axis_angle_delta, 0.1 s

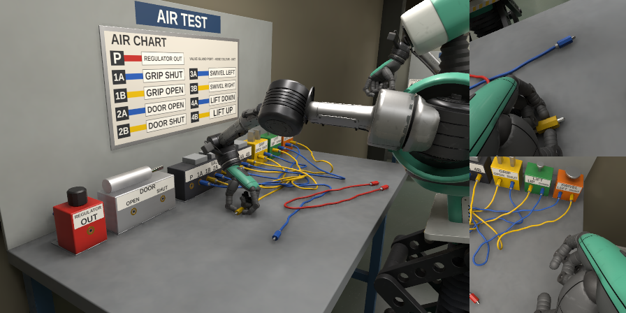R 309 -423 283, -18 40 -90, 93 -21 -29, 20, tips 16 22 106, 17 72 108, 6 43 74, -10 40 66, -22 40 59. L 512 188 -4, -2 30 -95, 99 12 2, 6, tips 18 -31 106, 18 -60 108, 6 -43 74, -10 -41 66, -21 -39 60. Base. Camera 35 917 404, 54 -80 -27, -83 -56 0

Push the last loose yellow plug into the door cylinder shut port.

right position: 0.0 0.0 0.0; rotation: 0.22 -0.07 -0.97 0.1; gripper: 2.1; thumb: 0.0 -0.1 0.0; index: 0.0 0.0 0.0; middle: 0.0 0.0 0.0; ring: 0.0 0.0 0.0; little: 0.0 0.0 0.0
left position: 0.0 0.0 0.0; rotation: 0.77 0.64 0.01 0.5; gripper: 0.1; thumb: 0.0 -0.3 0.0; index: 0.1 0.4 0.0; middle: 0.0 0.0 0.0; ring: 0.0 0.0 0.0; little: 0.1 0.0 0.0
base: 0.0 0.0 0.0
